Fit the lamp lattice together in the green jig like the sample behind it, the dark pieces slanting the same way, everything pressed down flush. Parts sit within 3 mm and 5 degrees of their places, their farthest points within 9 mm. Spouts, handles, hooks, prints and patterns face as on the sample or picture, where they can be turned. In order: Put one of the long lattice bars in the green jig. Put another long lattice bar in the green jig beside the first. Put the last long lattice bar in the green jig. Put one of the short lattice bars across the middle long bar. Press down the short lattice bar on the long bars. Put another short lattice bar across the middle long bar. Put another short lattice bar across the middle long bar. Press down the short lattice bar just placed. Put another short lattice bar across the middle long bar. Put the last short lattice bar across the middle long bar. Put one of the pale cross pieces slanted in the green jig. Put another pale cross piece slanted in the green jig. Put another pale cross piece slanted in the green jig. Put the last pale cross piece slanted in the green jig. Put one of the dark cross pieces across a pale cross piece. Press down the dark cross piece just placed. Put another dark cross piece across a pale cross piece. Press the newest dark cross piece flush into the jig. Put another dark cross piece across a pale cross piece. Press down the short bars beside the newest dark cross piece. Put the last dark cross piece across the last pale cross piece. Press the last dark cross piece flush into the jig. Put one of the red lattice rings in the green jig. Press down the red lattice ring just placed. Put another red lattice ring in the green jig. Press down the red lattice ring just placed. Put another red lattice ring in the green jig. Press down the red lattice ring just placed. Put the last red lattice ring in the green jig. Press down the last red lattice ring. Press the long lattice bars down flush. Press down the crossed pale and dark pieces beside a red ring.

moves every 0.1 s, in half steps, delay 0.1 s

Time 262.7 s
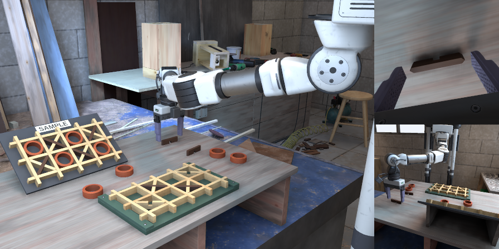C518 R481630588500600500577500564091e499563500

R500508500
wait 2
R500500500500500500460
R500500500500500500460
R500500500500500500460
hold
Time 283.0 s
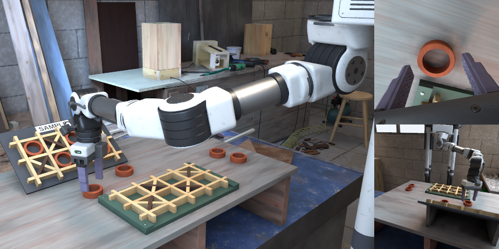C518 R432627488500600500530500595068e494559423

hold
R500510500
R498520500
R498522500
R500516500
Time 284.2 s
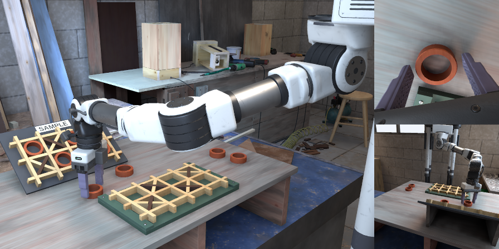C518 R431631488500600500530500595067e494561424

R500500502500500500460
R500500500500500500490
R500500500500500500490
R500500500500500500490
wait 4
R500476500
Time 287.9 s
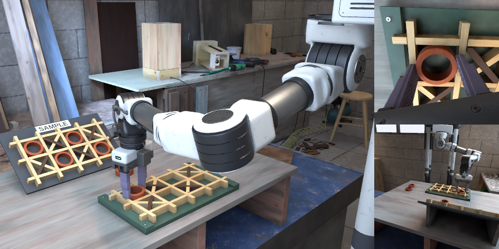C518 R461626476500600500553500585053e510561399

hold
R500492500
R500480500e498496502
R500478500498500500484e498496500
R500486500
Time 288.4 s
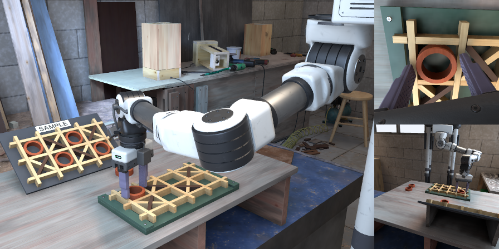C518 R461624476500600500553500585062e510560399

hold
hold
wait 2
R500514500
R500524500
R500528500
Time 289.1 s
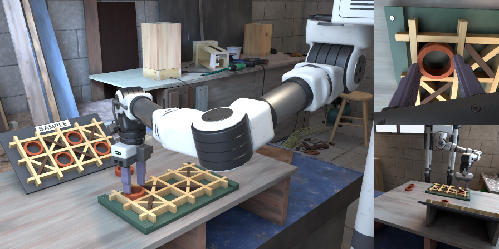C518 R461623476500600499553501585046e509560399

R500524500
R500522500
R500526500500500500500
hold
R500528500
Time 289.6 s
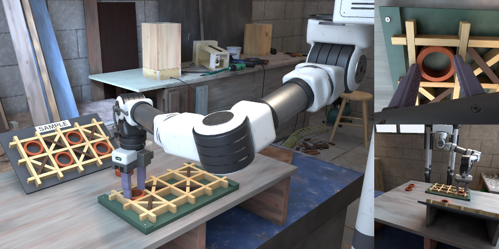C518 R461626476499600500553500585046e510562399

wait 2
R500500500
R499476506
R489462537
R480460570500500502522
R474478593
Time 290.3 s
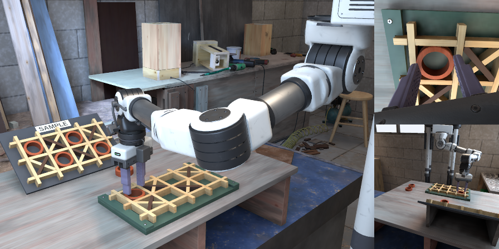C518 R460621480500600500553500585046e505559404

R471490601500500500500
R471496601
R471498601
R471506601
R472512597
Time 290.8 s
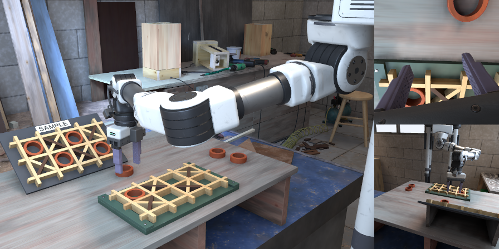C518 R454619503500600499553501585068e494557422

R476522583e480514580
R483530562
R491532535
R496526514
R498516502
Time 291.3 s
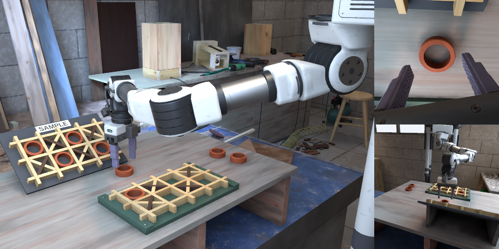C518 R448626521500600499553501585068e489561441

hold
hold
hold
R500510500
R500518500502500500500
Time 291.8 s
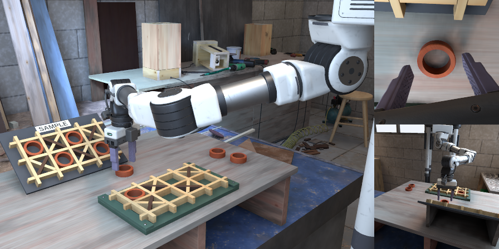C518 R448628521500600499553501585068e489561441

R500522500
R500516500
R500510500
hold
hold
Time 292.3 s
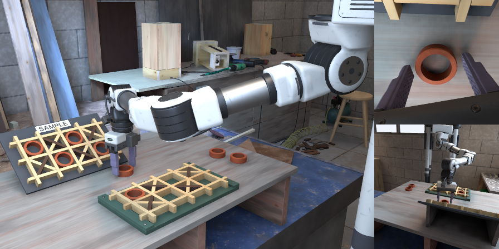C518 R448631521500600500553500585068e489563441

R500500500500500500460
R500500500500500500460
R500500500500500500460
hold
R500498500500500500460
R500498500500500500490
R500500500500500500490
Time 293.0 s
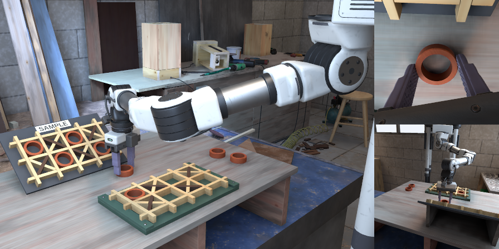C518 R448631521500600500553500585054e489563441

R500500500500500500490
hold
R500500500
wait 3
R500476500
R505454497
R529440482
R560444464
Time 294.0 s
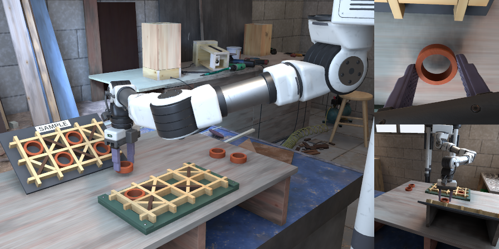C518 R448627521500600500553500585054e489561440

R582460447
R596480437e528504419
R603496434498500498500e536516416
R603504434
R594510441
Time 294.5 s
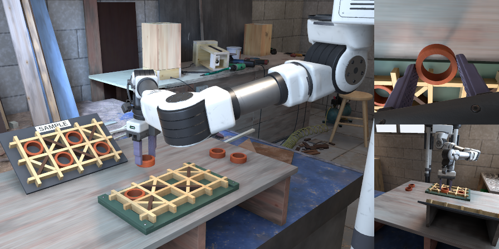C518 R471618507499600501553500585054e497560418

R578514449
R554518465
R529520482
R511514494
hold
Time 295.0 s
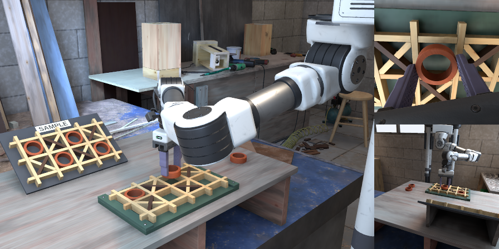C518 R485622498499600500553500585054e502563409

hold
hold
R500504500
R500508500
R500510500
R500512502
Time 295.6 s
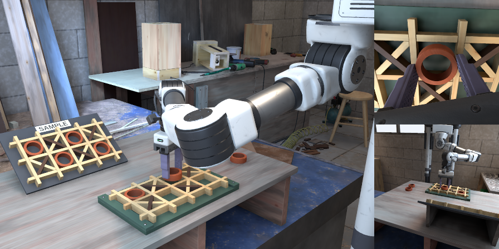C518 R485623498500600500553500585054e503563409

R500514502
R500514500
R500510500
R500506500
hold
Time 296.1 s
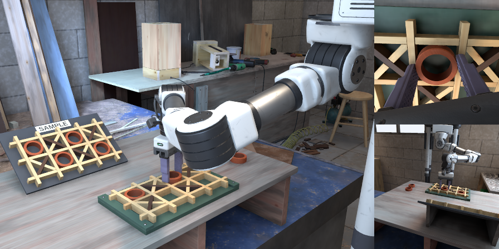C518 R485626498500600500553500585054e503564409

hold
R500502500500500500510
R500502500500500500509
hold
hold
R500498500
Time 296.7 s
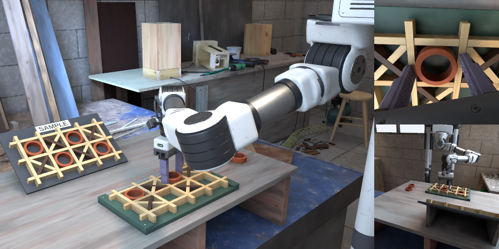C518 R485626498500600500553500585063e503564409

R500486500
R500476502500500500483
R500480502
hold
hold
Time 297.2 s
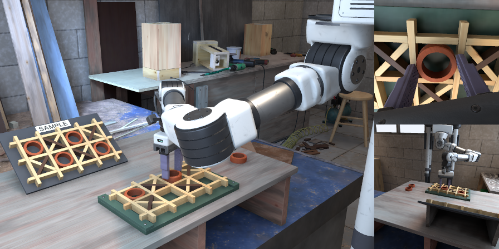C518 R485623498500600500553500585053e502563409

R500498500
R500498500500500500490
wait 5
R500500500
R500502498
R500506498
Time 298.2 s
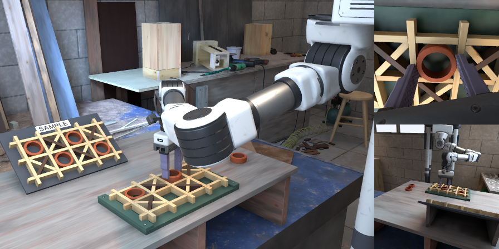C518 R485623498500600500553500585053e502563409

R500508500
R500508500
R500506500
R500506500e502508502
Re502508502
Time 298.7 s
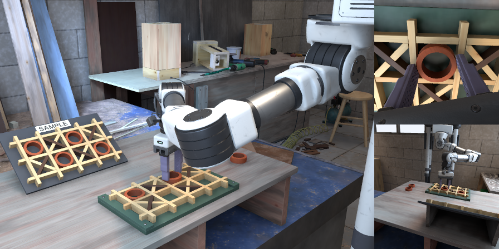C518 R485624498499600500553500585053e503564409

hold
hold
R500500500500500500510
R500500500500500500509
hold
hold
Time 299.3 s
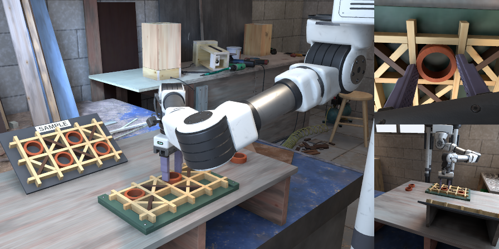C518 R485624498500600500553500585058e503564409

hold
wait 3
R500494500
R500488500500500500484
hold
R500496500
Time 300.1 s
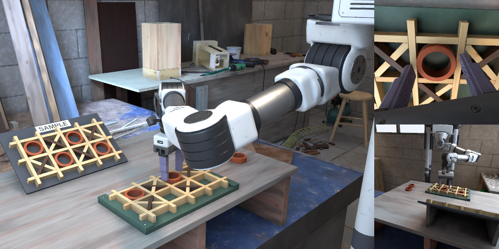C518 R485623498499600500553500585062e503563409

hold
hold
hold
R500510500
R500522500
R500526500
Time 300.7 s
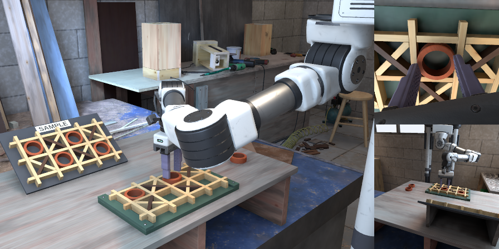C518 R485624498500600500553500585046e503564409

R500524500
R500522500
R500526500
R500528500
hold
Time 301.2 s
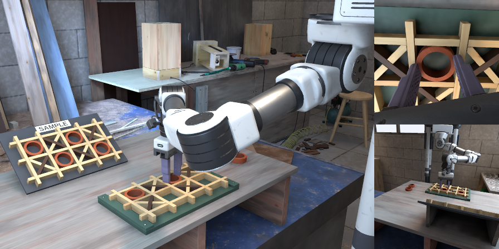C518 R485626498499600501553500585046e503565409

hold
R500502500
R503478505
R520462531
R539460562500500500522e468498554
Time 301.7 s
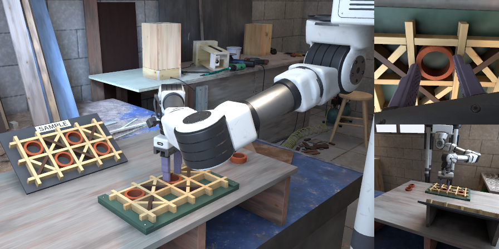C518 R486624499500600500553500585046e503564410

R554476585e460506577
R555492591e463512588
R557498591e466512592
R557500591e472514597
R557500591e477514600
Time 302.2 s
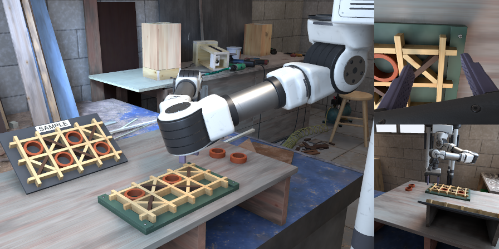C518 R499619520500600500553500585068e494565428

R555500591
R557500591
R557502591
R558506589
R556512587
